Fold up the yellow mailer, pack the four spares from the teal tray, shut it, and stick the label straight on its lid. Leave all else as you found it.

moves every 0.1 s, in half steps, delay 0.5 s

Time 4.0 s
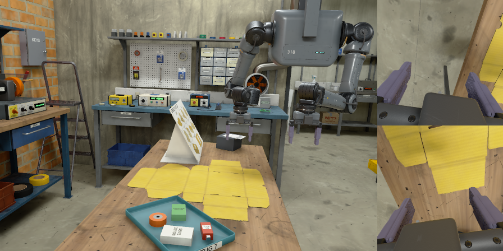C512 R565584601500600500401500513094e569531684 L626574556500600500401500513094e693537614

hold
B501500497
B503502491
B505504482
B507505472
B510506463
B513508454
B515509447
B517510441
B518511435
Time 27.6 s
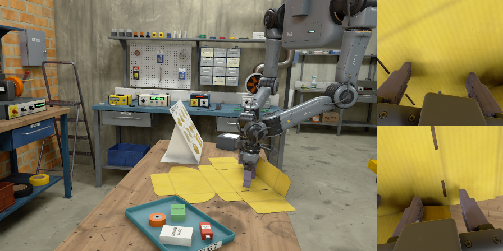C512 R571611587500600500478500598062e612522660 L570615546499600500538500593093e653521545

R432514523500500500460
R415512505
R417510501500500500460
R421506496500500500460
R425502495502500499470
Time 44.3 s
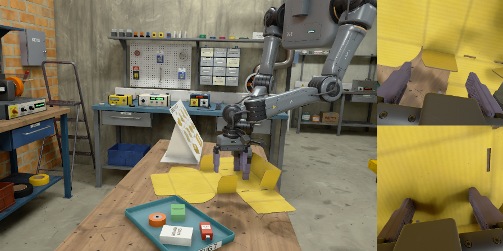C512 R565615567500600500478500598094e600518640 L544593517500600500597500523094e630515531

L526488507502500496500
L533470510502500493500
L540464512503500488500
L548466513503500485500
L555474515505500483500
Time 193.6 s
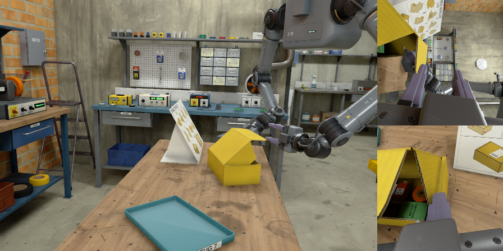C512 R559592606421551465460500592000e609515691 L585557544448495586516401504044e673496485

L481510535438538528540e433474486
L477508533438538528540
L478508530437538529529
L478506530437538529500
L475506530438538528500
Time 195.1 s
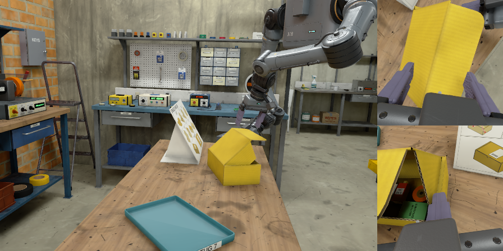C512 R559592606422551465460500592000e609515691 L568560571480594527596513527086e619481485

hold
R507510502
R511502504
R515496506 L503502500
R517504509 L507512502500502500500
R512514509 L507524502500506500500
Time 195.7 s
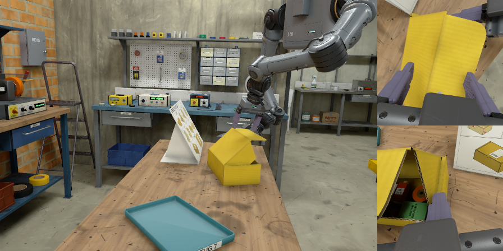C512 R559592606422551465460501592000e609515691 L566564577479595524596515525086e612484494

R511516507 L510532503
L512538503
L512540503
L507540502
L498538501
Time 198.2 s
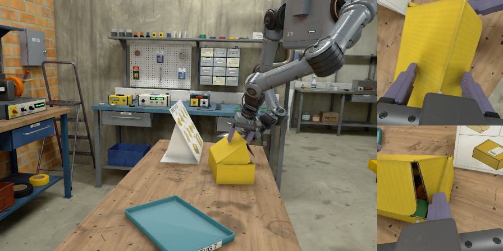C512 R561592607421550465460501592000e611515691 L561580577478594526597520513069e613488498

hold
L504512502501498507500
L511522501500498510500
L518528504501498507500
L518524504501498504504
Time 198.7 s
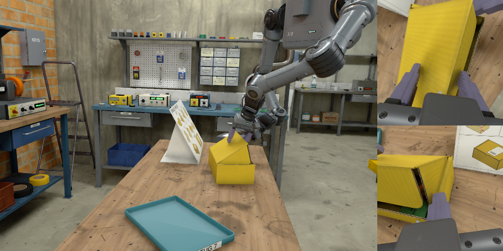C512 R561592607421550465460501592000e611515691 L559581577474593526597523512065e613489498

L528516506499500496500
L537506509500504487508
L541502511502506480500
L543504510503506475515
L535514506502508470500
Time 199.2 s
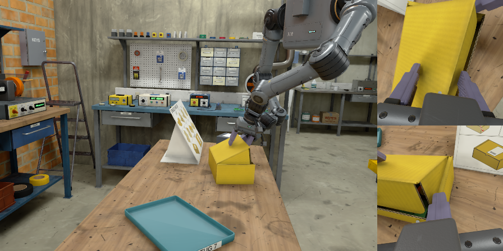C512 R561592607421550465460501592000e611515691 L561585577469592525595528513066e616491497

L527524502503510468500
L518530501502508473500
L514534502500504484500
L510532503
L507524502500500497500
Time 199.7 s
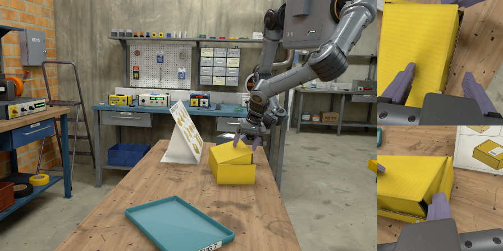C512 R561592607421550465460501592000e611515692 L569586579484595527599514510080e616492498

L506512501
hold
L506512501
hold
hold
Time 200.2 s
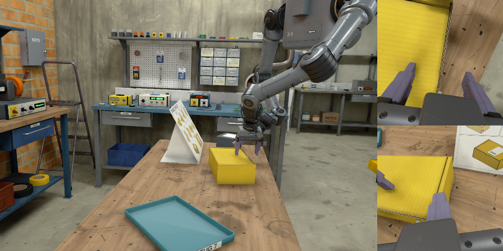C512 R561592607421550465460501592000e611515692 L571594579499596528600499505079e611493505

R512504509505500496500 L506486501e492488496
R515484509503500498500 L506462501e489480486
R520462510502500499500e496488524 L501444502
R524446514503500500540e499484528 L498444501
R537456534516500498500e510482533 L497464500
R548476561535500493500e534482534
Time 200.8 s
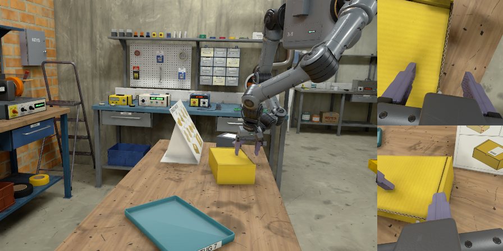C512 R561592607421550465460501592000e611515692 L571594579499596528600500505080e612493505

R553496588557500488500e575482531
R557510608575500485500e609484513
R558514617582502484500e627484490
R558512620583502483500e634484467
R558510620583500483500e635482445
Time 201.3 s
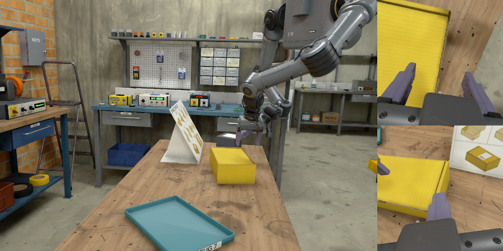C512 R569582614422555469460493591000e611511698 L572582578500596528600498505080e610488501

R554510618582500484500e625480430
R533524604564502488500e588486431
R507540581544502491500e548498445
R488542553525500496500e520504461
R483534526e510504474
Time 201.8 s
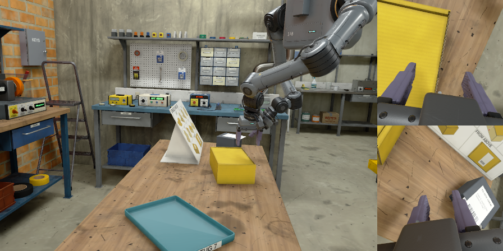C512 R583583640431571510455447572040e639506700 L572582579500596528600498505080e610488501

R487518510e505502486
hold
R500502500
hold
hold
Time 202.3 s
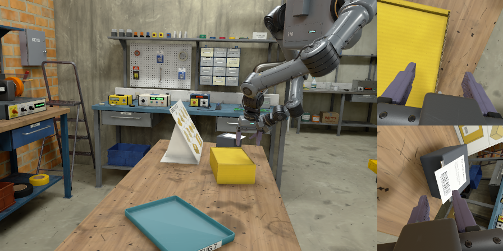C512 R589591665438564546448423537040e659504685 L572582579500596528600498505080e610488501

hold
hold
L497500500
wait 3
R489504506500498500500e506496501
R479508512500494500500e507494502
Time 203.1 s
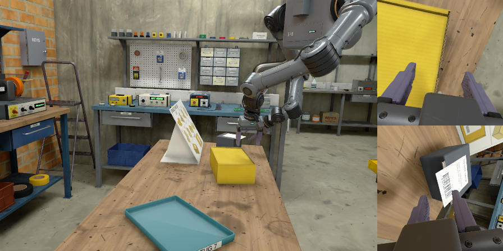C512 R588593666438564546448423537040e659504684 L572582579500596528600498505080e610488501

R472508517500492500500e499496511
R469508519500494500500
R471504518500496500500
R479500512500498500460
R491498507
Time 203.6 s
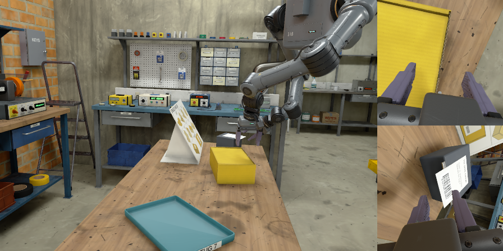C512 R587593666438564545448423537040e660504683 L572582578500596528600498505080e610488501

R497498502
R498496501
R494494505
hold
R489498509 L497498502
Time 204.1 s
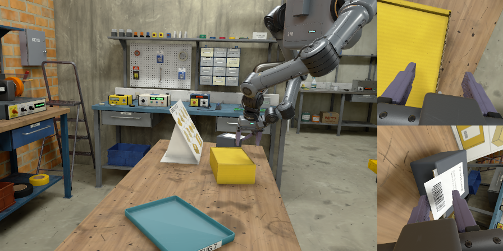C512 R580595671436564542446423535040e658504687 L572582579500596528600498505080e610488501

R492496506
R492486506
R489466509499500498500
R487452510
R486456508
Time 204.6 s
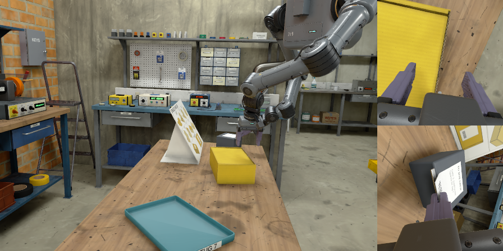C512 R580593670436564542447423535002e658503687 L572582578500596528600498505080e610488501

R489468506
R494482505
hold
hold
hold
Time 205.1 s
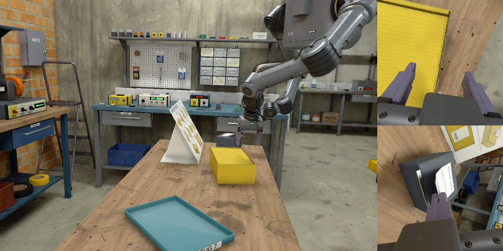C512 R578586672436564542446423535000e659501691 L572582579500596528600498505080e610488501

R497480500 L505502481498484501515
R495460497e520486500 L510502457496466501500
R491454466500494500500e528490481 L519506424493444501500
R483456432500486500500e518504468 L526506401490424503500
R480470399500480500500 L530506385492416506500
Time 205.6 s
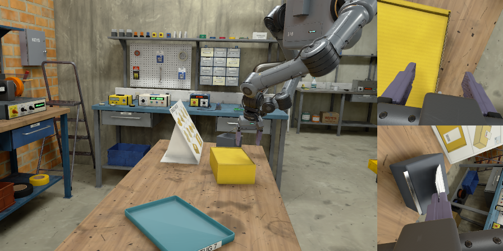C512 R576582673436564542446423535000e660500693 L572582578500596528600498505080e610488501

R476484382501478502500 L528506387495414509500
R476492372501476502500e505526422 L530506385497412512500
R476494369500474500500e502522422 L528504387500414516500
R479494369500474500500 L531504387502416519500
R476492372498476501500 L527504388506416523500e594470465
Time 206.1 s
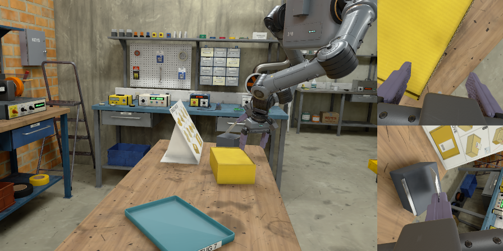C512 R574572666434564539444424532000e664498689 L575583563489597521590501544094e622489490

R476494372500476500500 L528504387511418527500e587466472
R477494370500474500500 L529502391512422529500e576470481
R477492370497474500500e457526448 L523502413508440524500
R477492373499476498500e434534455 L514502446505462516500
R475494374500476500500e423534456 L503500475503480508500
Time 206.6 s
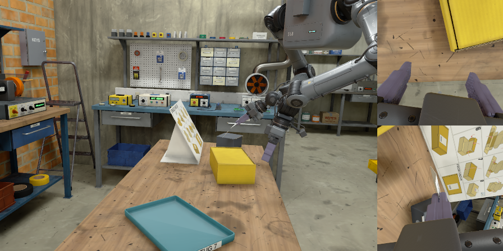C512 R567569632427564523439423518000e662506671 L583584532467595501528509596094e651485476

R478500385500476500500e419528462 L501500492
R485516428e442518477
R489530476500494500500
R498526497
R500510503499500498500
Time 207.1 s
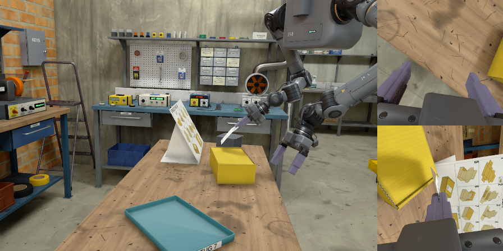C512 R561567596424564505436423504000e650513655 L589585507453587483466499594094e668479471

hold
R500500500
R500504500
R500516500500498500500
R500528500
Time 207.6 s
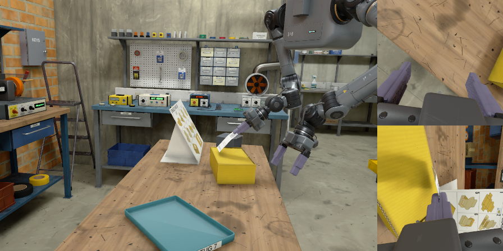C512 R557572580423564497436423496000e638518649 L590585506453586482463499593094e668479471

R510538503500498500500
R521542501
R528544503
R524544502
R517542502
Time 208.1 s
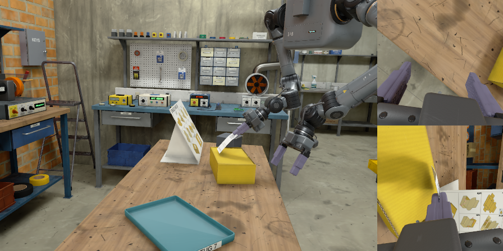C512 R556573580423564496436423497000e637518649 L590585506453586482463499593094e668479471

R511538501
R507530499
R504520499500500500512
hold
hold
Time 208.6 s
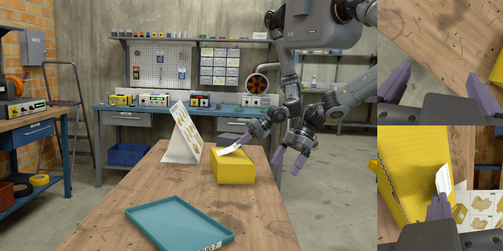C512 R561583580423564495436423496000e638518649 L590585506453586482463499593094e668479471

R504504502
R506502501
R514494502
R527494502502500499488
R532490503
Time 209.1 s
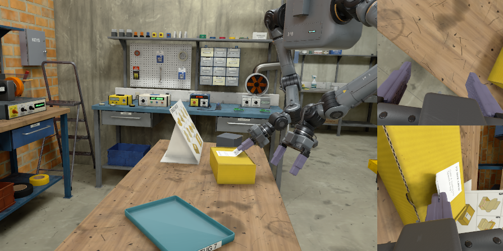C512 R563591580422563495437422496000e638517648 L589585506453586482463499593094e668479471

R523484500
R494498499
R468516497
R468526497
R486526498e475508497
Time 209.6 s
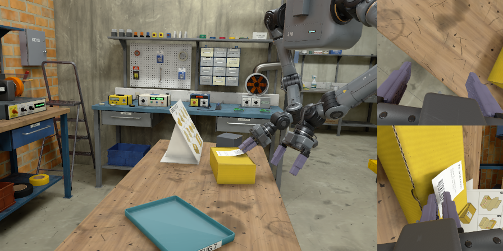C512 R566590581423564496436423496013e640517648 L590585506453586482463499593094e668479471

R498518501e481506502
R496504501e491502505
R491492502e487504510
R480480500
R458482498
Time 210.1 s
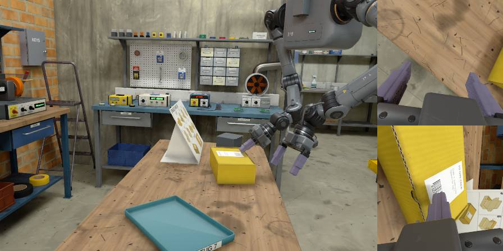C512 R565591580423564496436423496000e638517647 L589585506453586482463499593094e668479471

R445496495
R456512496
R479522499
R497518500
R500506500
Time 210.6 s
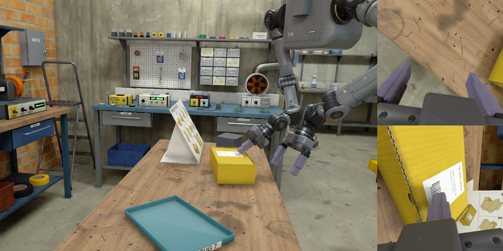C512 R562591580423564496436423496000e634519649 L590585506453586483463499593094e668479471

R494492499
R484480500
R459482496
R442496497
R455512497
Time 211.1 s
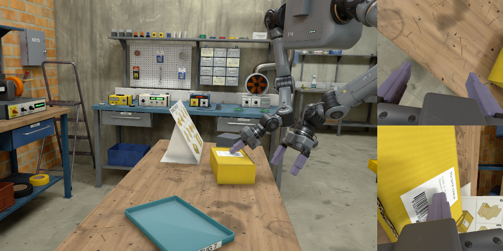C512 R553593580423564496436423496000e629519647 L590585506453586482463499593094e668479471

R482524499
R499518498
R500506500499498498540
R500494500499498498540
R503476500500500500540
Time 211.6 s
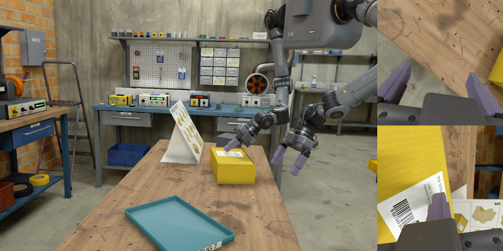C512 R545590579423564496436423496000e625520646 L590585506453586482463499593094e668479471

R523450500500500500540
R548434503500500500540
R565426505500500500540
R569418504500500500540
R565414502500500500540e569482507
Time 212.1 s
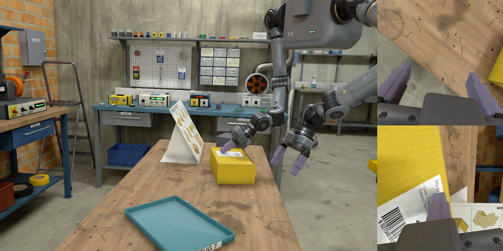C512 R543592579423564495436423496000e624520646 L590585506453586482463499593094e668479471

R556418504500502500539e578476495
R541438504
R524458504e515496503
R510478503
hold
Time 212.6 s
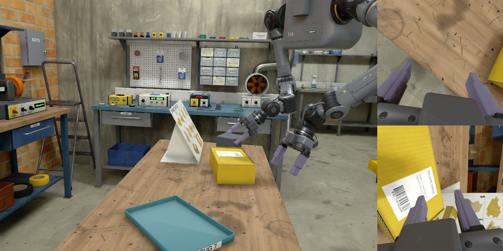C512 R555574580424564495436423495055e633519651 L590585506453586483463499593094e668479471

hold
hold
hold
hold
hold
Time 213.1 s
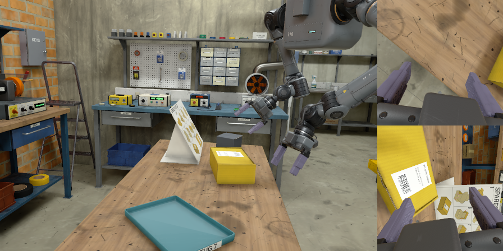C512 R565560581424565495436424496094e644516652 L590585506453586482463499593094e668479471

hold
hold
hold
hold
hold
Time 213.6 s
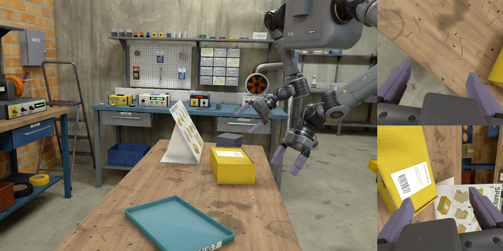C512 R565560581424564496436423496094e644516651 L590585506453586482463499593094e668479471

hold
hold
hold
hold
hold
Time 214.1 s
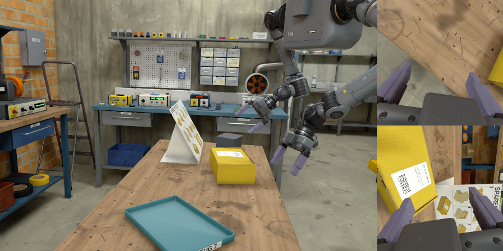C512 R565560581424564496436423496094e644516651 L590585506453586482463499593094e668479471

done
